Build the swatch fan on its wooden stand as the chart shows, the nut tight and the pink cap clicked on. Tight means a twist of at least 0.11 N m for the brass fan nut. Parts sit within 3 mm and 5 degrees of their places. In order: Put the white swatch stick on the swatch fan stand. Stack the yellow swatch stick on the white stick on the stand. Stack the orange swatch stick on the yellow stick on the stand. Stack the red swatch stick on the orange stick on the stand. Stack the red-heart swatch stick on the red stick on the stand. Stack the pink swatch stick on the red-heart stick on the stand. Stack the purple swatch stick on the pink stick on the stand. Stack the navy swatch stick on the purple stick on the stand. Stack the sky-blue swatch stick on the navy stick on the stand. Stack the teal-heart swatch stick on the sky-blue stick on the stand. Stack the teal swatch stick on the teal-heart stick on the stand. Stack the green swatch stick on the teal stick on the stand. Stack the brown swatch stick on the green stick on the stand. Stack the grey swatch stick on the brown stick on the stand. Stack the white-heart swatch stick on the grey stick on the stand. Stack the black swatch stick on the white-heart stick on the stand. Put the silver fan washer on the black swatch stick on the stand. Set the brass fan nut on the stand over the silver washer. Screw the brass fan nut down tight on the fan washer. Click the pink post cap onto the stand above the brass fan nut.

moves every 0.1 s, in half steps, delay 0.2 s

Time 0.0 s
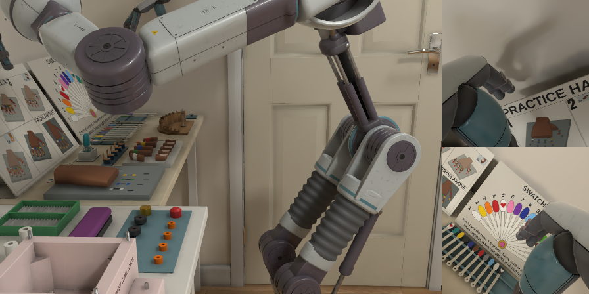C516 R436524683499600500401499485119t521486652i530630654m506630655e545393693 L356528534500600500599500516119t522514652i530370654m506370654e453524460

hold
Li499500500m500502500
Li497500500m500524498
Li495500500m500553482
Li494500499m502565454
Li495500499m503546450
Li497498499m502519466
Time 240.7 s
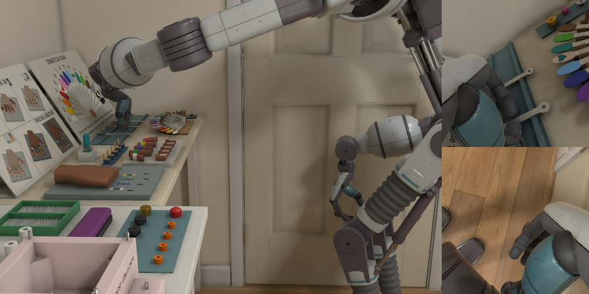C516 R619687668558577475428563529037t521529653i530587655m506587654e709584652 L410602674500600503501503400000t524457633i527427635m508446592e475521561

Lt500495500i500505500
hold
Lt500496500i500505500
Lt500500499i500501499
Lt501499499i501502498m500500498
Lm501500497
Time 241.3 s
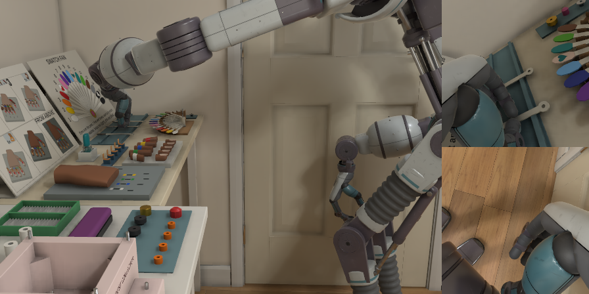C516 R619687668558577475428563529037t521529653i530587655m506587654e709584652 L410601674500600503501503400000t524454634i527430636m508446592e475521561

Lt501497499i501503499m501500496
Li500503499m500500496
hold
Lm500499498
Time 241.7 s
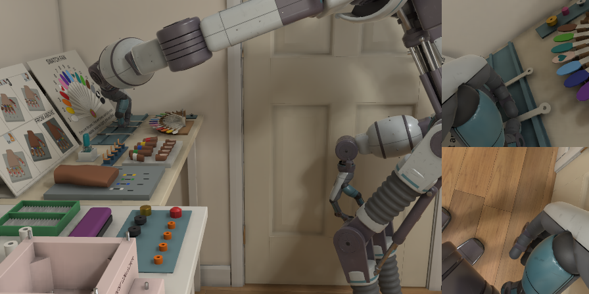C516 R619687668558577475428563529037t521529653i530587655m506587654e709584652 L410602674500600503501503400000t524454633i528431635m509446589e475521561

L500498500
L500488500
L500474500
L507458500502502501500
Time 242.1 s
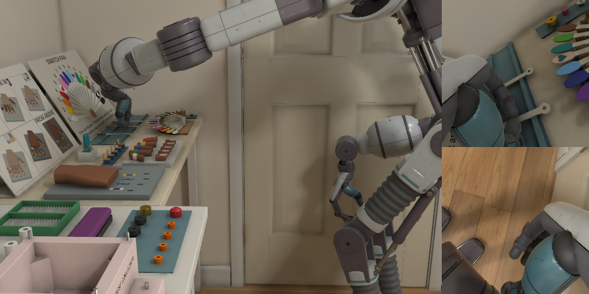C516 R619687668558577475428563529037t521529653i530587655m506587654e709584652 L410601674500600503501503400000t524454633i527431636m509445586e475521561

L517444504499508502500
L529430507499514502500e491466485
L541424510500520500500e491464485
L553434511500528500500e494474491
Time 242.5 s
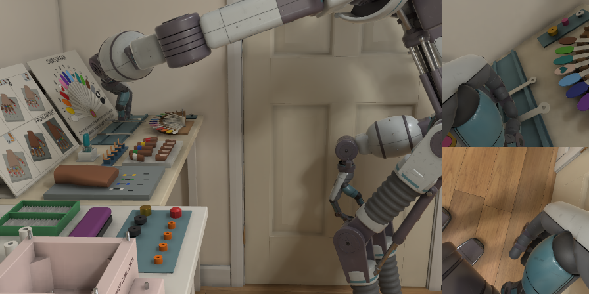C516 R619687667558577475428563529037t521529653i530587655m506587654e709584652 L411593674499600503499503400000t524454634i527431636m509445586e474518558

L558448514500536500500e496484502
L555470514500538500500
L552488512499538502500
L552498512499538502500
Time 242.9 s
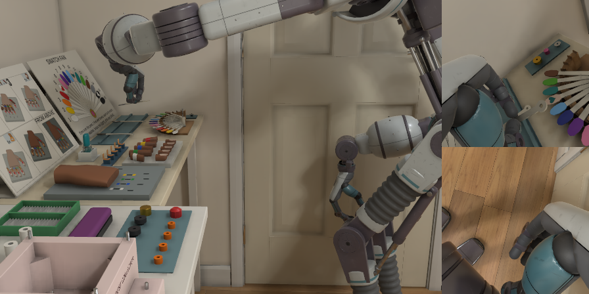C516 R619687668558577475428563529037t521529653i530587655m506587654e709584652 L422579677498600503479503402000t524454634i527431636m509445586e473512556

L552498512500538500500
L552498512500540500500
L550498511500538500500
L549498513500538500500e497498527
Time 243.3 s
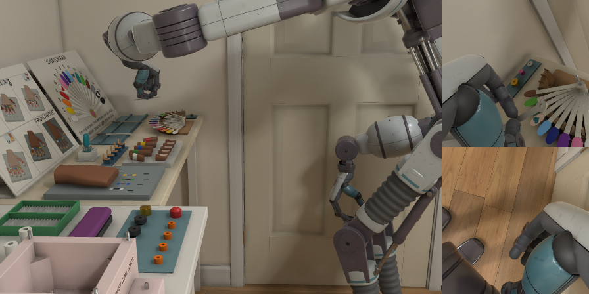C516 R619687667558577475428563529037t521529653i530587655m506587654e709584652 L433577680497600504453502412000t524454634i527431636m509445586e473513559

L549498513500538500500
L549498513500536500500
L547502512500532500500
L546502511500528500500
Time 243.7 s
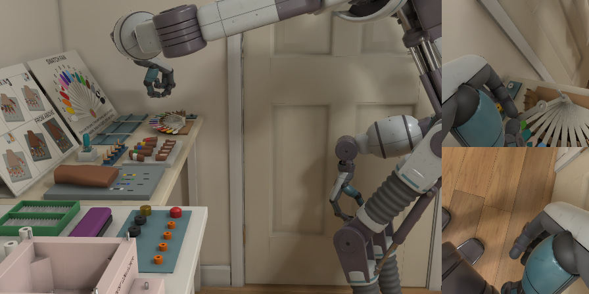C516 R619687668558577475428563529037t521529653i530587655m506587654e709584652 L444576682497600506430502429000t524454634i527431636m509445586e472513564

L542506508500520500500
L533510507500512500500
L524510506
L514506504
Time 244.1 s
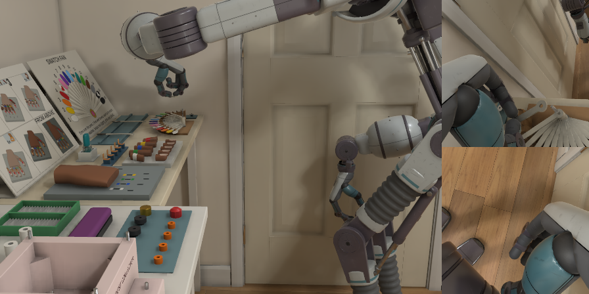C516 R619687668558577475428563529037t521529653i530587655m506587654e709584652 L454577685497600507417501445000t524454634i527431636m509445586e472515567

hold
hold
hold
L500488500e496488499
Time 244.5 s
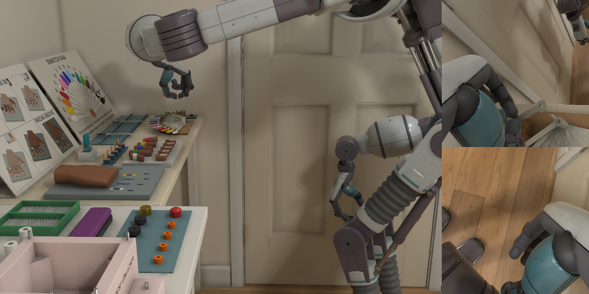C516 R619687668558577475428563529037t521529653i530587655m506587654e709584652 L457579685498600506416501446000t524454634i527431636m509445586e473516568

L500476500
L497462501500498500500
L496466499500496500500
L488508500500492500500
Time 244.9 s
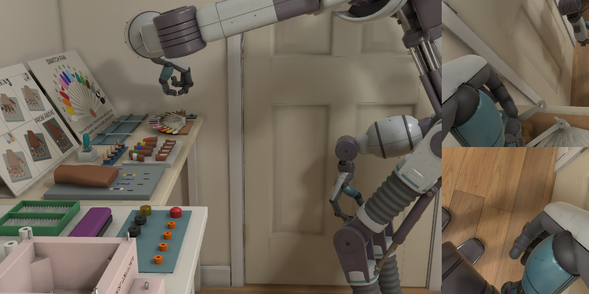C516 R619687668558577475428563529037t521529653i530587655m506587654e709584652 L457575685498600507416501446000t524454634i527431636m509445586e472514568

L481560500502488501500
L471588500502482501500e511530490
L462582499503476502500
L453550498505470503500
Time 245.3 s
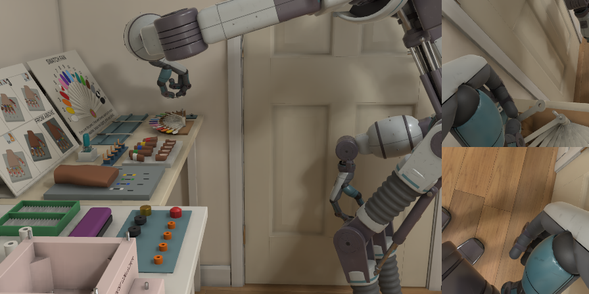C516 R619687667558577475428563529037t521529653i530587655m506587654e709584652 L454581685497600507420501440000t524454634i527431636m509445586e473515567

L449520498507464504500
L446500498507462504500
L448500499506464506500
L447500501506464506500e500490478
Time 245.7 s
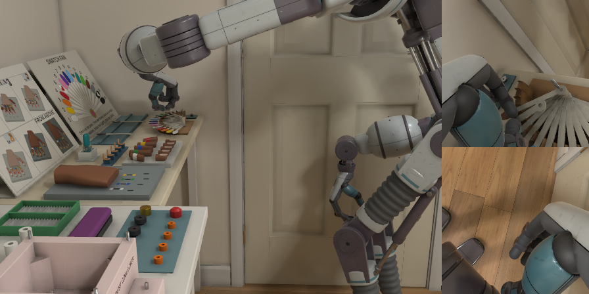C516 R619687668558577475428563529037t521529653i530587655m506587654e709584652 L443589685493599508436502423000t524454634i527431636m509445586e474519564

L447498501504462505500
L445498500504462505500
L447500501505464508500
L447500501505462508500
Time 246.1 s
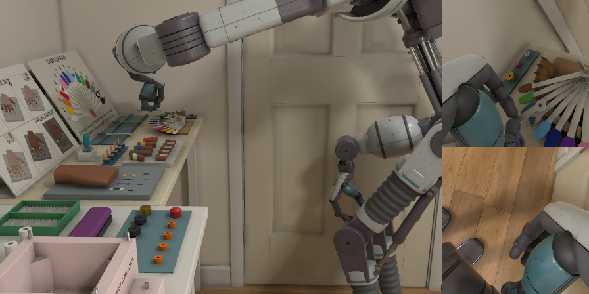C516 R619687668558577475428563529037t521529653i530587655m506587654e709584652 L432589685488599508459503409000t524454634i527431636m509445586e474518560

L447500501503462507500
L447500501503464507500
L448502502503464507500e496486499
L454514501503468507500i500502499
